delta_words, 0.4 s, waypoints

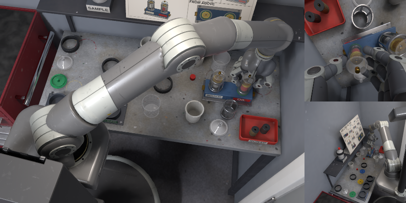R 351 1073 620, -2 100 1, -85 -2 52, 44, tips 0 -31 175, 30 26 177, 0 36 178, -30 25 177. Base. Camera 1199, -1 90 45, 100 1 0

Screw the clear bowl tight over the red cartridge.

R left 3 near 2 cw 48 close 15t500509497i500499500m500486498r500499500 B500500500
